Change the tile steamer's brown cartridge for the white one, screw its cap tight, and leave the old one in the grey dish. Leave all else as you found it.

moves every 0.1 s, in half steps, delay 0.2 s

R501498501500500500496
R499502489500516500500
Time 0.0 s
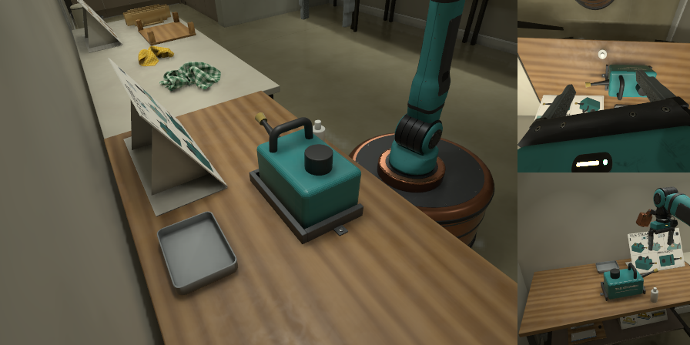C538 R532560457500600500566500425110

R497508470500540500495
R493518447500568500500
R490524430500592500494
R489530418500606500500
R487530414500612500495
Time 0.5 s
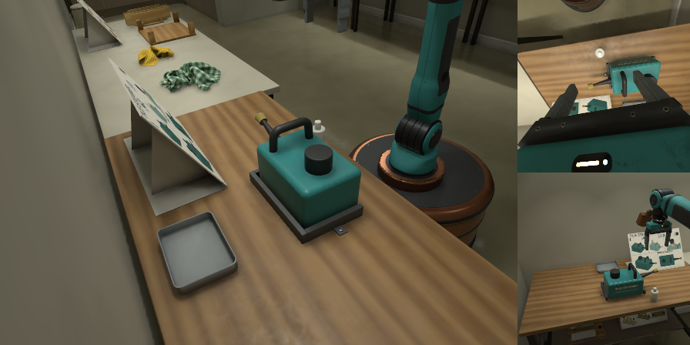C538 R530562450500600500540500408095

R487532412500614500500
R486532410500614502494
R487534411500614502500
R487534413500616500500
R487536412498616501500
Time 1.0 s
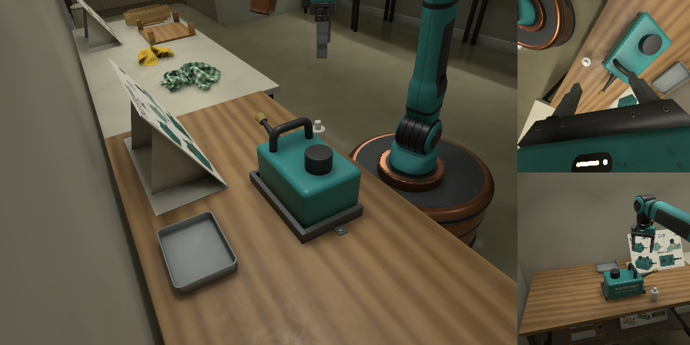C538 R527569432500600500461500408084

R487538411498616501500
R488540412500614500500
R488542413498614499497
R487546413498614499497
R486552414498614499500
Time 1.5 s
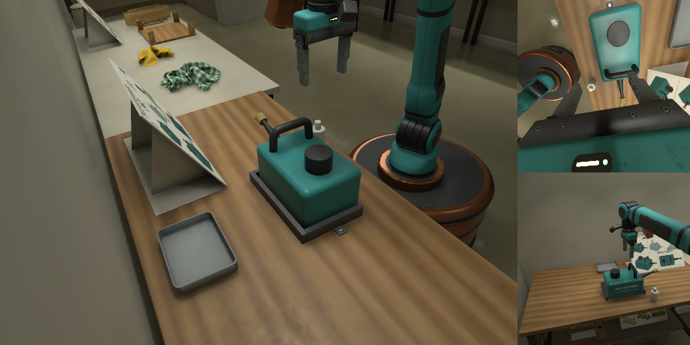C538 R524577414500600500406500466081

R488558424500600500500
R491562440500578500500
R495550464500550500500
R498530484
hold
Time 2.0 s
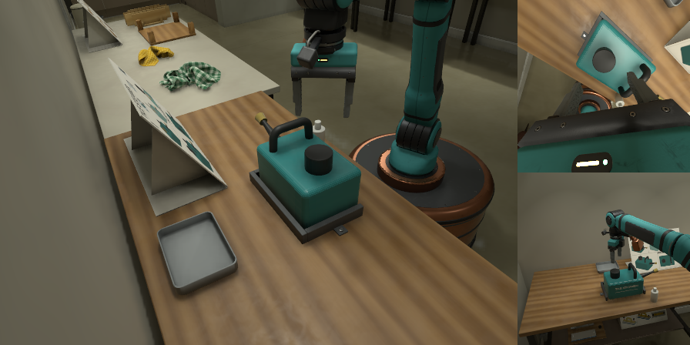C538 R522588400500600501404500528081

hold
hold
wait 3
R501494504
hold
hold
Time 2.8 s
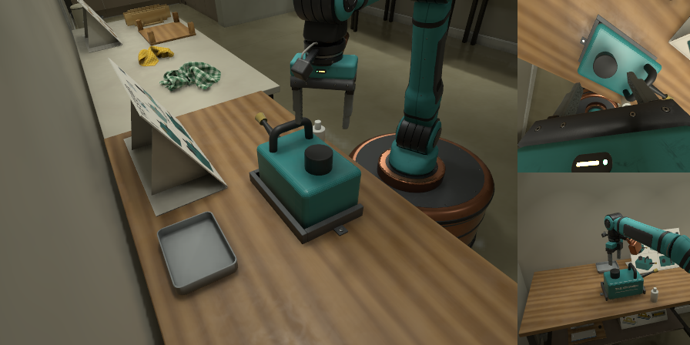C538 R522591398500600500406500534081

hold
R501502502
R498526501
R494556500
R494582500500502500500
R494592502
